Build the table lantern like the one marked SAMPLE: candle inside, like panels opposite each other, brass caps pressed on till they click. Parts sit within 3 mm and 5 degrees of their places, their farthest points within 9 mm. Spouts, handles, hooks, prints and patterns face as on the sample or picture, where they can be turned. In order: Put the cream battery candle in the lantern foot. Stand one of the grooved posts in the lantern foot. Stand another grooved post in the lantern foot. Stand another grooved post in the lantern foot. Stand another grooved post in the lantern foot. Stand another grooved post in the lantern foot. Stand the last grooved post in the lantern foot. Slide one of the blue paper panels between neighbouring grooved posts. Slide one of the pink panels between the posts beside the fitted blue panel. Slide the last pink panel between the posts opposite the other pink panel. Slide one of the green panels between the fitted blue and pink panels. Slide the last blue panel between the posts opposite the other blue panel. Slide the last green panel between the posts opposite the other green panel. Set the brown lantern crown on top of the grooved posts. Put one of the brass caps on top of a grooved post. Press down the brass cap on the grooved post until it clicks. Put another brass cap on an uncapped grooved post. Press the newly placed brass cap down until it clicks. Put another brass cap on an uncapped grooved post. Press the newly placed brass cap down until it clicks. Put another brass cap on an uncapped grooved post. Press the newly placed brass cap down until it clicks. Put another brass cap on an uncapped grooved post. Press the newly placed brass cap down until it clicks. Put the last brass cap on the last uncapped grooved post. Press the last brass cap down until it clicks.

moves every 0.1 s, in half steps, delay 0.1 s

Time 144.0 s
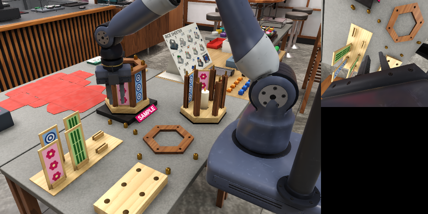C530 R461608438500600501599500513027e526499416

R423506421499536502500
R425506422499536502500
R423508421499536502500
R423508421499536502500
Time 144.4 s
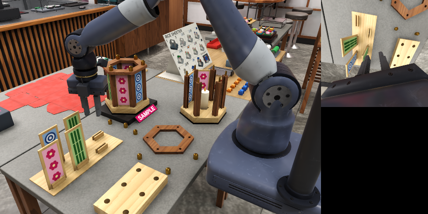C530 R444609421500600501599500486027e515506410

R427506423499534502500
R428506425499534502500
R434510432499532502500
R448514446500526500500
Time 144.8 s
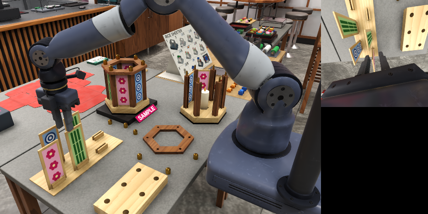C530 R427611404500600501592501461027e504517402

R469514464500516500500
R484514481499508502500
R494510493499504502500
R498506499
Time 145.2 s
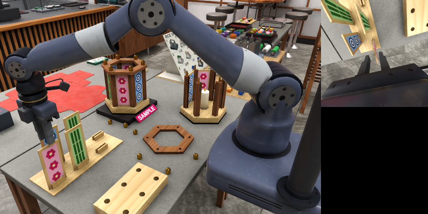C530 R419615395500600501586501448027e498526397

R502502501
hold
hold
hold
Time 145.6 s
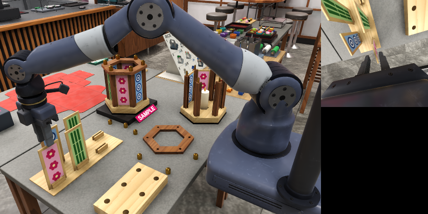C530 R418616395500600501585501448027e497527397

hold
hold
R506496502
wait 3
R503510503
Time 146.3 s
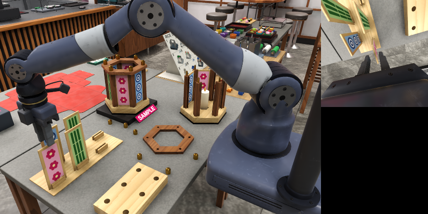C530 R419615395500600501585501448027e498526397

R503522503
R503534503499500502500
R504536501
R504526501
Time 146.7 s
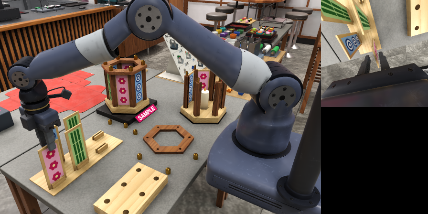C530 R419621395499600501585501448027e497528398

R502514501
R502506501
hold
hold
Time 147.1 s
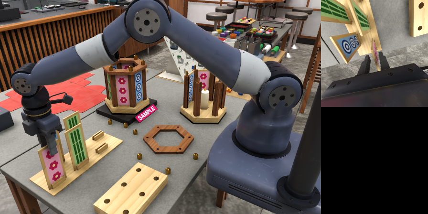C530 R419625395499600501585501448027e496529398

R504498501500500500472
hold
hold
hold
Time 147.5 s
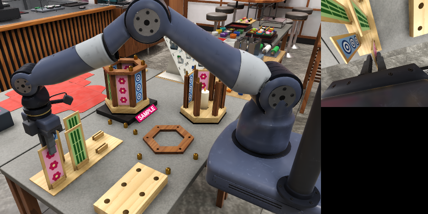C530 R419625396499600501585501448011e496529398

hold
hold
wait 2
R502482501
R504462501
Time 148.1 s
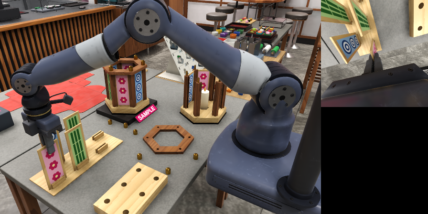C530 R419624396499600501585501448003e496529398

R512434502500504500500
R525416507500508500500
R552422520500512500500
R579442530500516500500
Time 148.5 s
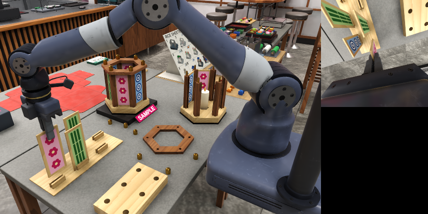C530 R422610397499600501583502445003e500522398

R597456537498520499500
R604466542498520499500
R603472544500518500500
R603472545501518498500
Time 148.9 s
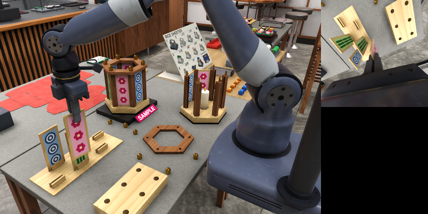C530 R442602405499600500575501433003e516505402

R602472547501520498500
R599472550501520498500
R596472552500520500500
R595472553500520500500
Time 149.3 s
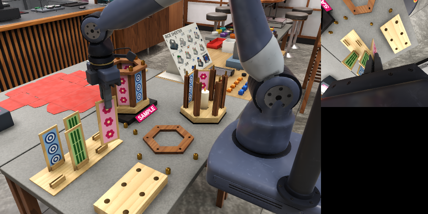C530 R464596415499600501564501423003e533493405

R596470558500518500500
R593472559501518498500
R592472561501520498500
R590472562501520498500
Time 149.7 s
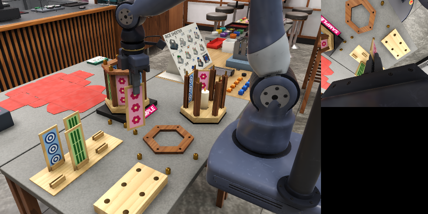C530 R484590428499600501552501415003e551486407

R587472563501518498500
R587472565500518500500
R587472569500520500500
R584472571501520498500
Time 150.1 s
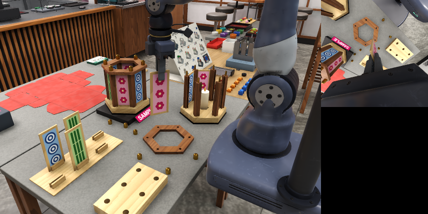C530 R503584442498600500539501408003e566483406

R580472571501518498500
R579472575501518498500
R579472579501518498500
R576472580501520498500
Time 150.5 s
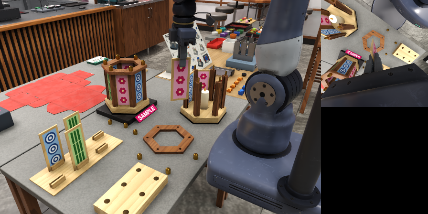C530 R521578457499600500525501403003e573482403

R574472582500520500500
R572472581500518500500
R574472586501518498500
R571474585501518498500
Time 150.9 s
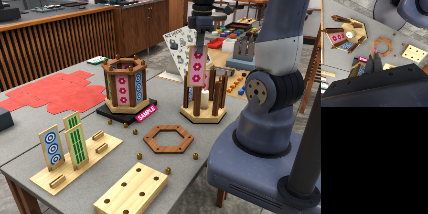C530 R537572474499600500511500401003e574482404

R560480578501516498500
R551488569503514499500
R533502547503508499500
R517512523500504500500
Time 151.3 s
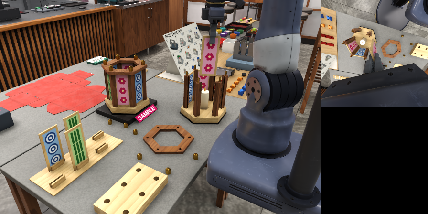C530 R549569490499600501500501400003e572483412

R506512511500502500500
R501508503
hold
hold
